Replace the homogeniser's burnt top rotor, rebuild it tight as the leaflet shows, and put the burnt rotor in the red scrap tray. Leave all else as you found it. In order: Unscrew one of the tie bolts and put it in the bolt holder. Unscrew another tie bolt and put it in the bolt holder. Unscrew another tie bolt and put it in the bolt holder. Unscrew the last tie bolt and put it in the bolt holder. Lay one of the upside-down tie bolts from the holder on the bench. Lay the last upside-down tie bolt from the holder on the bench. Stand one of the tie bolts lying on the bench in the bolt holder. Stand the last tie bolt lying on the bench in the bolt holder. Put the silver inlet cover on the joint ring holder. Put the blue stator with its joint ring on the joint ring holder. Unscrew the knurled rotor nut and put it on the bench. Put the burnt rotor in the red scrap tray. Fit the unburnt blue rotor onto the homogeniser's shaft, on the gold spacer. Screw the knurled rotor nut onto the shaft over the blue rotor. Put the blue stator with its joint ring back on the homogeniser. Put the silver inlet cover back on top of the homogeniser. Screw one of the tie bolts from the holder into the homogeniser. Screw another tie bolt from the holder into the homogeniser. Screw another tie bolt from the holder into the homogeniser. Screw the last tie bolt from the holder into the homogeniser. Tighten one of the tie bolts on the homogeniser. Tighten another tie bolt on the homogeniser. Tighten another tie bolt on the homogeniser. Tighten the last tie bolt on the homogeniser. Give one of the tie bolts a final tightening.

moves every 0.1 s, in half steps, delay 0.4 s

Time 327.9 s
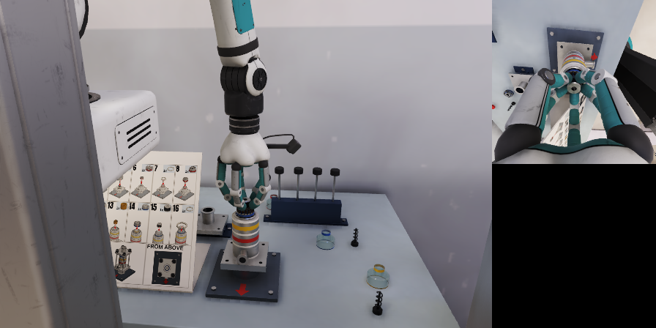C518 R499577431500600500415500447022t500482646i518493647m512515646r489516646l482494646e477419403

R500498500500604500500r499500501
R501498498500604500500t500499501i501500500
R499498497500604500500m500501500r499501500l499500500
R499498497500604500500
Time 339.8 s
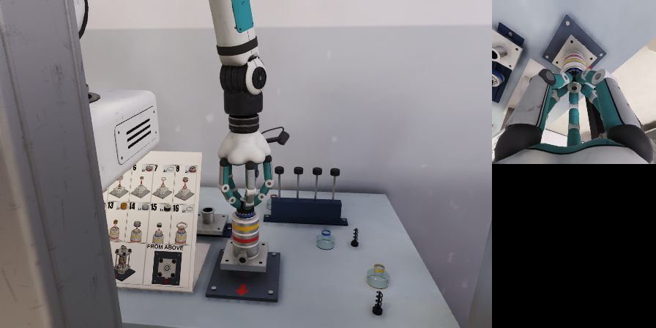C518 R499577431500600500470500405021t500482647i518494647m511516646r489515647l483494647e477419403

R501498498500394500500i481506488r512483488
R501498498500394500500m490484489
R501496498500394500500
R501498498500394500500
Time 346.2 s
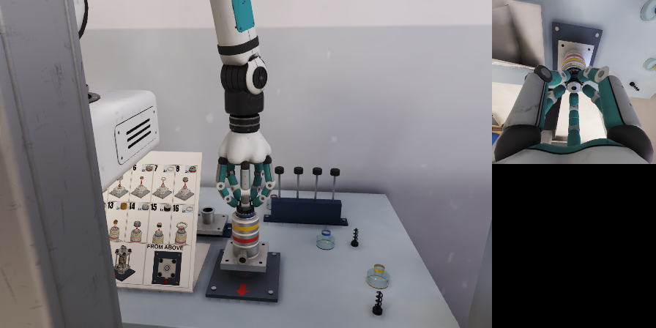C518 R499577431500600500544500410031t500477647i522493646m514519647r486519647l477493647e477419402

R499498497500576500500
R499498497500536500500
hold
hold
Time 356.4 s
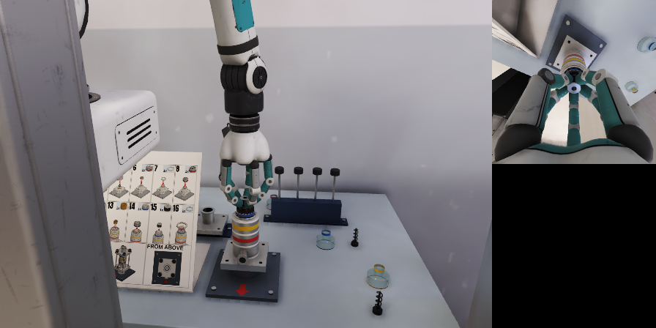C518 R499576431500600500590500457018t500483645i516495645m510514645r490513645l484495645e477418402

R499498497500394500500
R499498497500394500500
R499498497500394500500
R499498497500394500500
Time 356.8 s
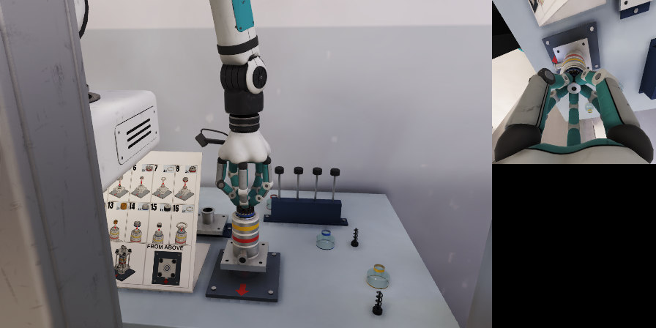C518 R499576431500600500591500542018t500483645i516495645m510514645r490513645l484495645e477418402

R499498497500394500500
R499498497500394500500m491484489l517504489
R499498497500394500500
R499498497500396500500
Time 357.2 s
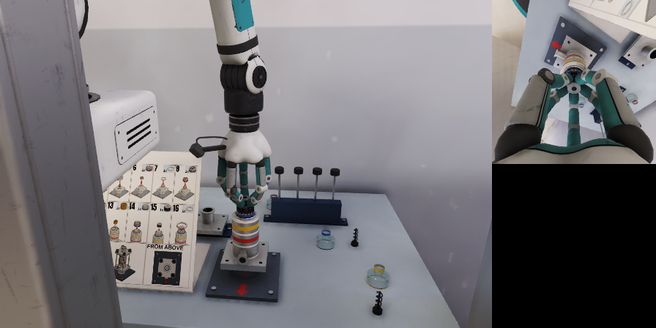C518 R499576431500600500535500594018t500483645i516495645m510514645r490513645l484495645e477418402

R499498497500396500500
R499498497500394500500
R499498497500394500500
R499498497500394500500
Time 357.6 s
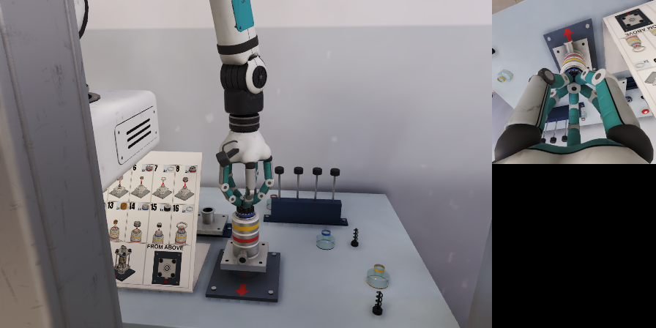C518 R499576431500600500458500591018t500483645i516495645m510514645r490513645l484495645e477418402

R499498497500394500500
R499498497500394500500
R499498497500396500500i482507488m491484489l517503490
R499498497500396500500
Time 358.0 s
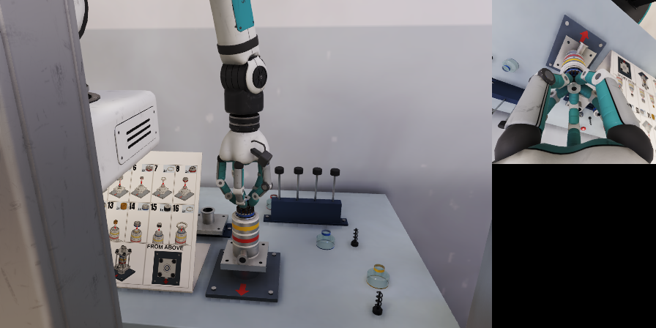C518 R499576431500600500411500545018t500483645i516494645m510514645r490513645l484495645e477418402

R499498497502422501500
R499498497502462501500
hold
hold
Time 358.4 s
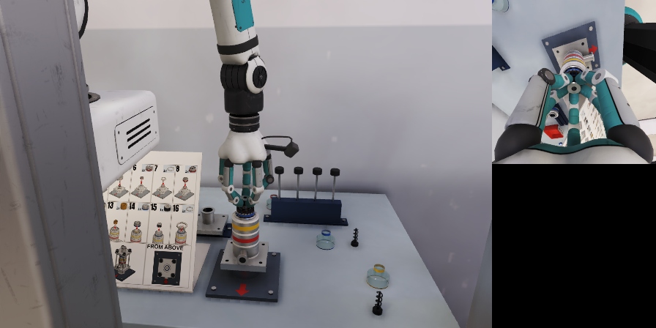C518 R499576431500600500405500469017t500483645i516494645m510514645r490513645l484495645e477418402

R501496498
R501478498
R502460496500502500500
R509460491500510500500
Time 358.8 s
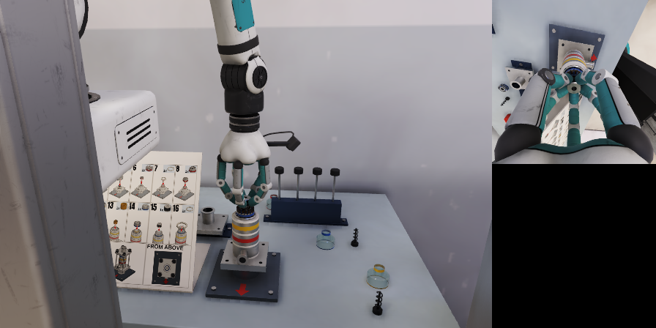C518 R499576431500600500422500437017t500483645i516495645m510514645r490513645l484495645e477418402

R524472485500520500500
R552488476500540500500
R576506464500560500500
R590534455500572500500m492483489r511484489
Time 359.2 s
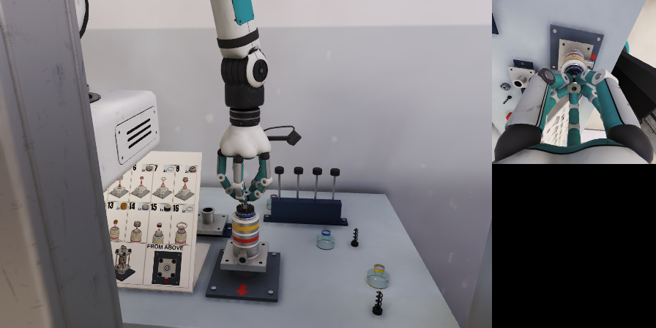C518 R500571431500600500421500438017t500483645i516495645m510514645r490513645l484495645e474414398

R593556454498574499500
R587576456498570499500
R580586461499566497500
R569586464501558498500
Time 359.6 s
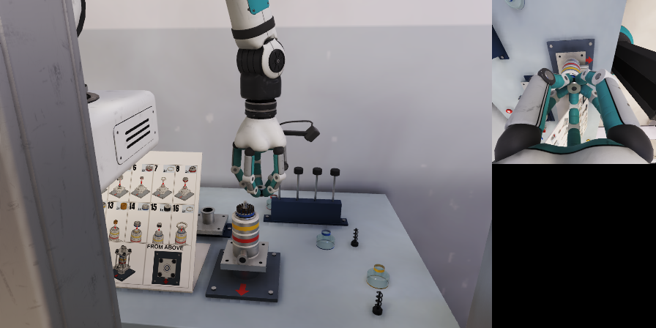C518 R512570425499600500405500469017t500483645i516495645m510514645r490513645l484495645e482417394

R557578469501548498500
R545562476499536497500
R529550484498526499500
R522558489501520498500
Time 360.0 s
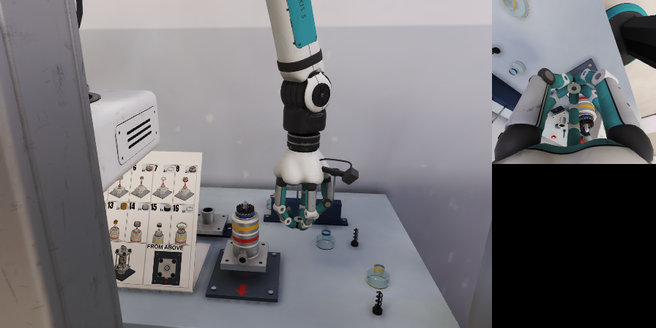C518 R530587416499600500402499519017t500483645i516494645m510513645r490513645l484495645e500432395

R517574489501518498500
R511580492
R502576496
R498556499
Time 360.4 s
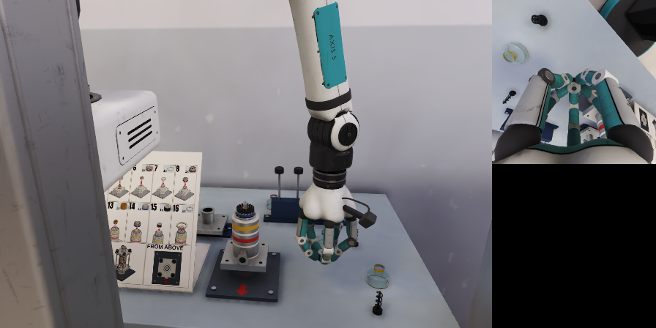C518 R539600412499600500410499543017t500483645i516494645m510513645r490513645l484495645e509444395

R496534498
R498514499
R498504499
hold
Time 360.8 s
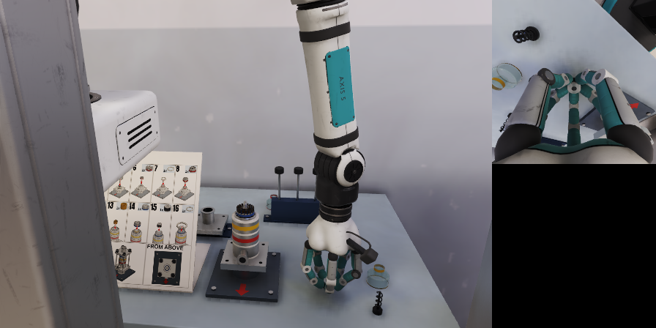C518 R542617411499600500412499548017t500483645i516494645m510513645r490513645l484495645e515458396

Ri482508488r510484489l517502491
hold
hold
Rt500507496i490504494m496491495r506492495l509502495
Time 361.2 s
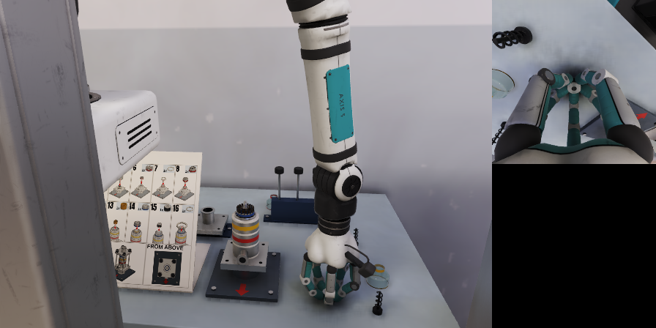C518 R542620411500600500412500548017t500483645i516494645m510513645r490513645l484495645e515460397

Rt500501500i499500500m500499500r501500500l500501500
Rt500499500i501500500m500501500r500501500
Rm500501500l499500500
Rt500499499i500500499m501500499r500500499
Ri501500499m501500499r499501499l499499499
Rt500495500i505499500m503504500r497504500l496498500
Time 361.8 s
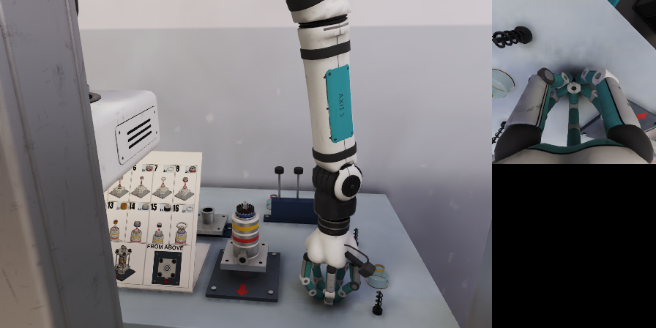C518 R542620411500600500412500548021t500481646i518494646m511515645r489514646l482494646e515460397

Rt500490501i511497501m507509501r493510501l490496501
Rt500488501i512496501m508511501r492511501l487496501
Rt500486501i510496501m507509501r493510501l489497501
Rt500488501i506498501
Rt500491501m502503501
R498488499l498499500
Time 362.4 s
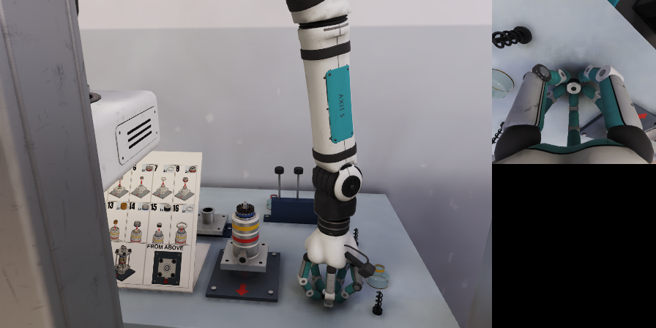C518 R541621411500600500412500548040t500472646i527491646m517522645r483522646l474491646e515460397

R498470499t500498500i500501500m499500500r501499500l500501500
R498444499500502500500t500507498i493502498m495494498r505494498l507502498
R496422498t500514496i485505494m491487494r509487494l515505494
R490414501500508500500t500502501i502499501m501502501r499502501l498499501
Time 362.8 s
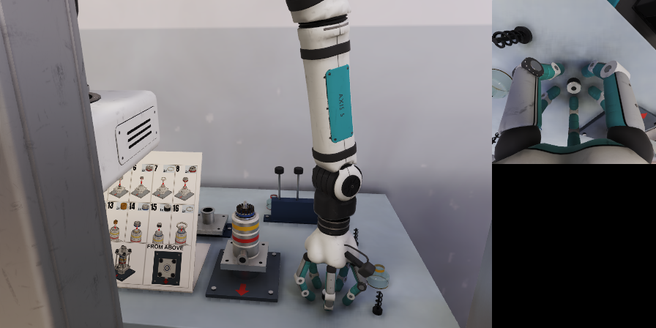C518 R541620411500600500412500548057t500460647i532489646m521528646r479528646l467489646e515460397

R478420507500516500500t500498501
R471432512500520500500t500496502
R468444512499522502500
R462440516499530502500m501501500
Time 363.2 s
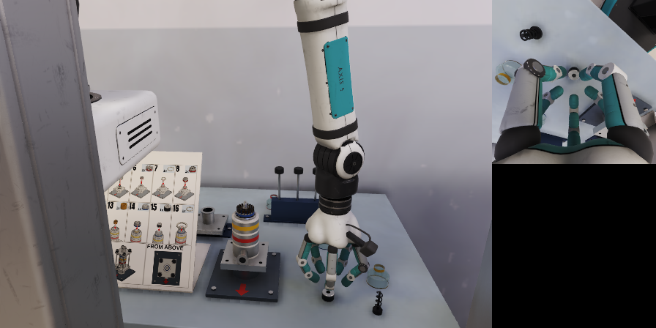C518 R541605411500600500414500551038t500469645i524492644m515521644r485520644l476492643e511447395

R447422522500542500500r499501500l499500500
R435408529500552500500
R426406533500556500500
R419418536502562501500
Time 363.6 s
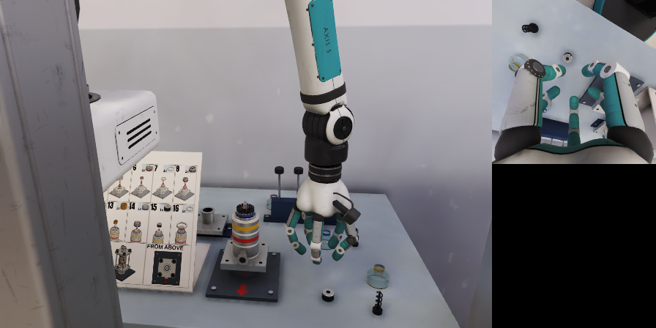C518 R534592414500600500424500565053t500465647i533489647m520528647r480528647l467489647e502434395

R411442539501570503500
R410468540501572503500
R419490536499564502500
R436512529499552502500
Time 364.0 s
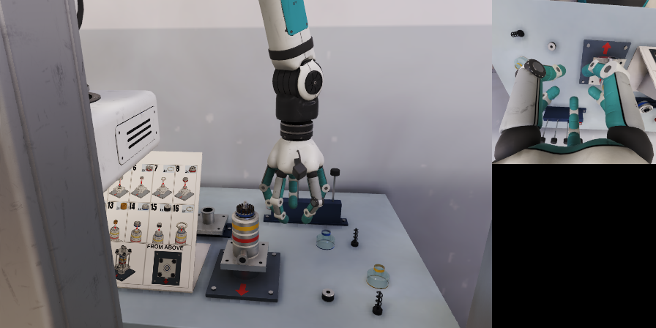C518 R519573421501600500457500590054t500465647i533489647m520528647r479528647l467489647e485418394

R457538520501536503500
R476552510502520501500
R492554502502508501500
R498540499
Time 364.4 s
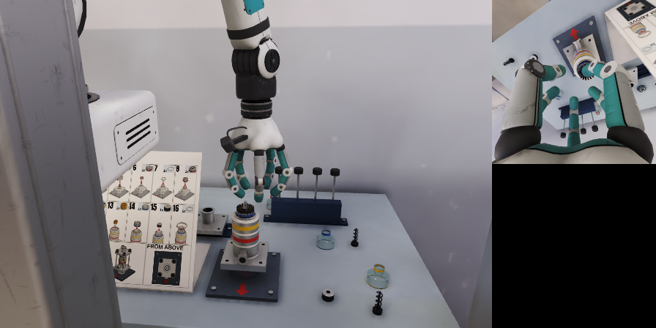C518 R502570429501600499502501600054t500465647i533489647m520528647r479528647l467489647e475415397

R499518497
hold
hold
hold
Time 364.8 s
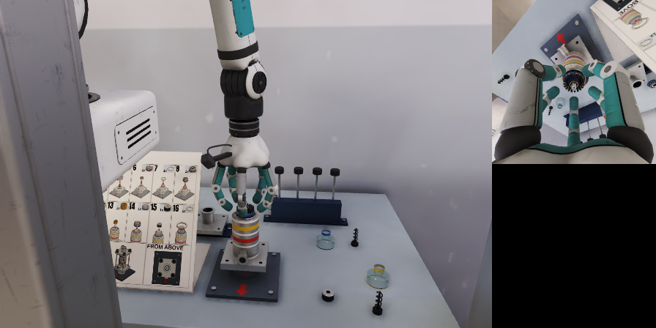C518 R499581431500600500512500599054t500465647i533489647m520528647r479528647l467489647e479422405

hold
hold
hold
hold
Rt500503500i497501500m498497500r502497500l503501500
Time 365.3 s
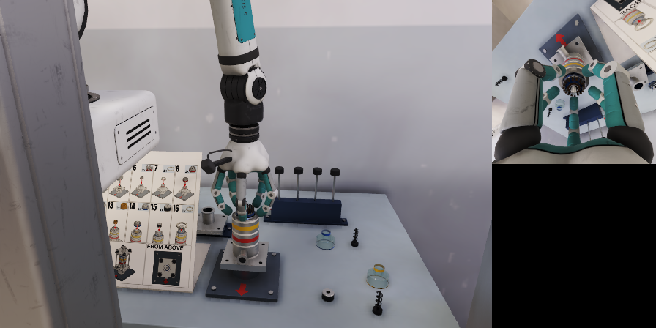C518 R499581431500600500511500599054t500465647i533489647m520528647r479528647l467489647e479422405

Rt500507500i493502500m496495500r504494500l507502500
Rt500509500i490503500m495492500r506492500l509503500
Rt500505500i494502500m494491500l510503500
Rt500505500i494502500m497495500r504495500l506502500
Rt500502499i496501498m498498498r502497498l503501498
Rt500509496i487504494m493491494r508489494l512504494
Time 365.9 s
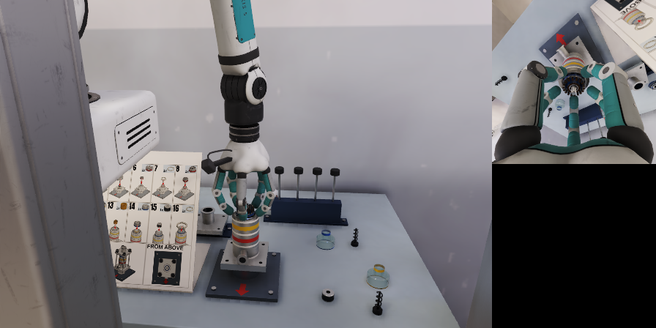C518 R499581431500600500511500599045t500470647i529491647m518525647r482525647l471491647e479422405

Rt500515492i479507488m487483488r513482488l521507488
R499492497
R501472498
R500452500
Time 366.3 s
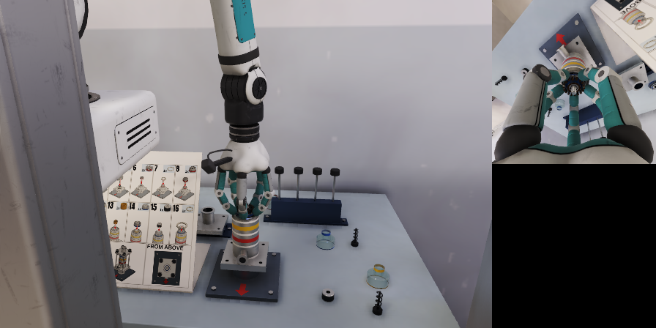C518 R499581431500600500511500599035t500474647i523492647m515520647r485521647l476492647e479422405

R498440504t500514493i480507488m487484489r513482488l521506488
R498442517t500513493i481506489m488485490r513483489l520505489
R500458543t500515492i479507487m486483488r514481487l522506487
R498478572t500517491i476508485m484481486r516479485l525507485
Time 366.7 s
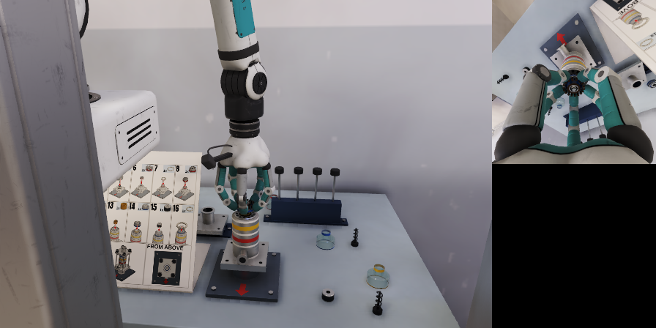C518 R500578431500600500511500599032t500476646i522493646m514519646r486519646l477493646e478420404

R497492598t500519489i474509483m483478483r518477482l527508482
R497494616
R496494622t500519490m483479484
R489496621l527507483
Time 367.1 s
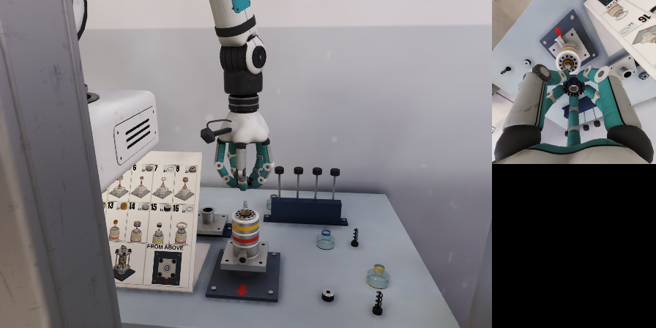C518 R499567440500600500511500599031t500476646i522493646m514519646r486519646l477493646e471415400

R478500617
R457506609
R432514593
R412522575
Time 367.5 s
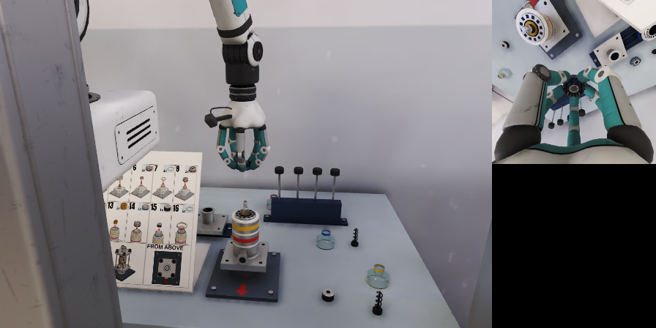C518 R498566466500600500511500599031t500477645i522493646m514519646r486520646l477494646e469422412

R398526559
R390528548
R390530545
R390530545
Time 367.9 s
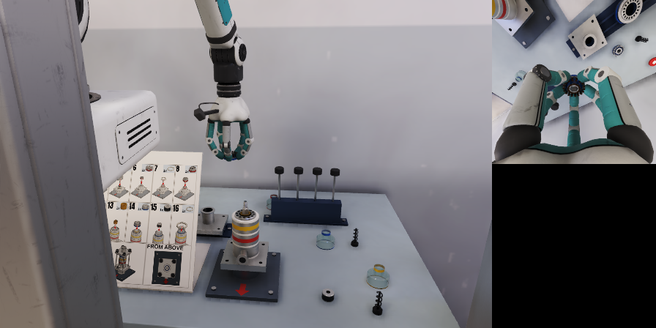C518 R487569485500600500511500599031t500477645i522493646m514519646r486520646l477494646e465429420

R390530545m481480484
R390530543
R391530542
R393532538
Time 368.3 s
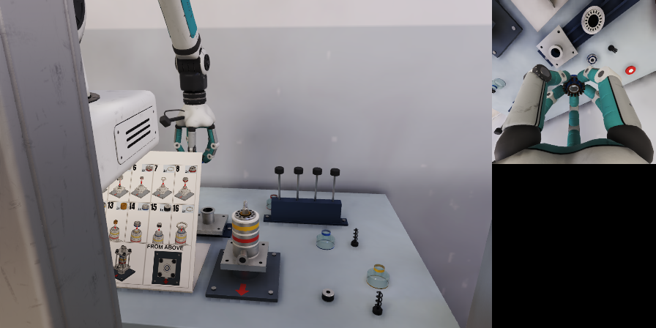C518 R461576497500600500511500599031t500477645i522493646m514519646r486520646l477494646e451437431

R396536533
R399538527
R402540522
R402542518
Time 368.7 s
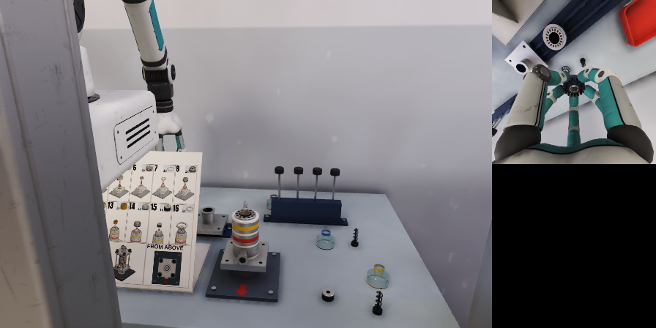C518 R437584507500600500511500599031t500477645i522494646m514519646r486519646l478493646e439446437

R403542516
R403542516
R406542515
R415538511
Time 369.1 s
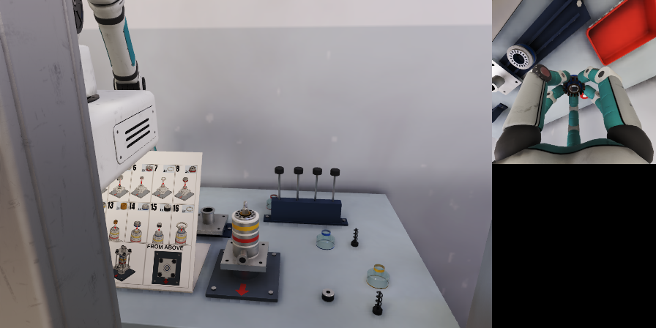C518 R418592512500600500511500599031t500477645i522494646m513519646r485519646l478493646e430455440

R436528509
R461516504i473507483m483479484r520478482l526509484
R484506500
hold
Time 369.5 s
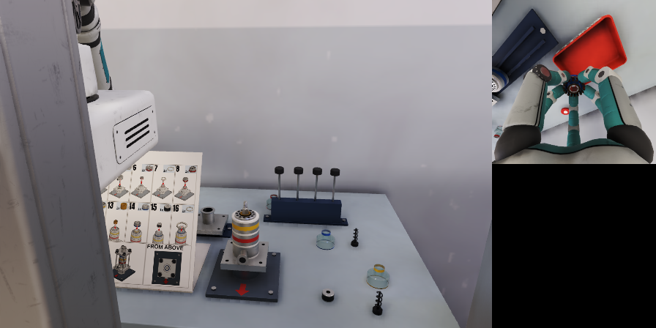C518 R395602516500600500511500599031t500477645i522494646m513519646r485519646l478493646e416472442

R501496498
Ri474509483m481480484l527506484
hold
Rr518476482
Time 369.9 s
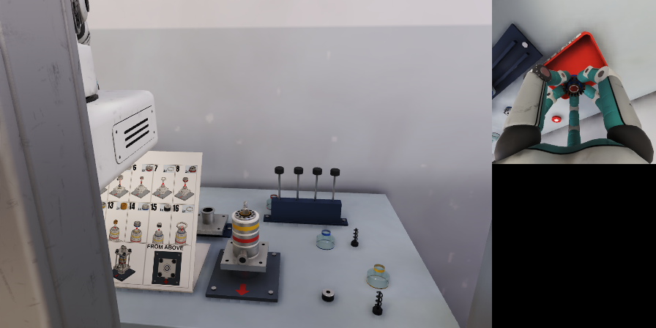C518 R389605517500600500511500599031t500477645i521493646m514519646r486520646l477494646e414477441

hold
hold
hold
hold
R505496498
